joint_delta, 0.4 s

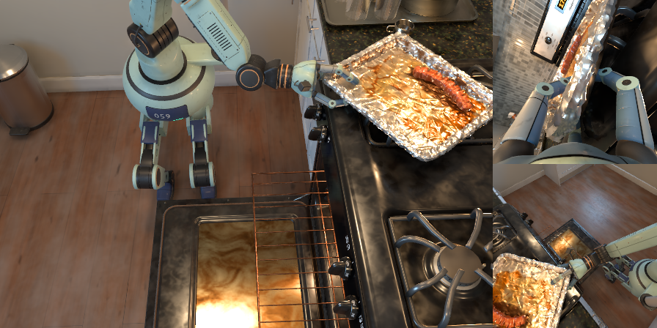R joints -47 12 118 138 51 17, 346 540 683, 21 98 -1, 0 -1 -100, 31, tips 0 -5 147, 28 16 146, -29 17 145. Torso joints 21. Camera 1168 268 1467, -60 0 -80, 3 100 -2

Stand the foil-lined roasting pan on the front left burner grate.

R499499499497491503518t500474503i502501501m501500502
